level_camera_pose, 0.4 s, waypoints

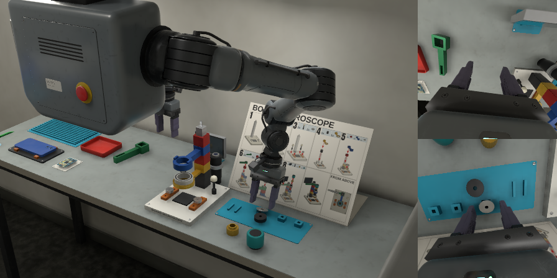R 149 878 1340, -17 97 -17, -86 -6 51, 54. L -166 781 1666, 0 100 0, 78 0 -63, 62. Base. Camera 914, -1 44 90, 100 2 0
R537719585483597483414494551054 L459695667500600500578500437062 B500500500

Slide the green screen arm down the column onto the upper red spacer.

L431714692499600500572500431062
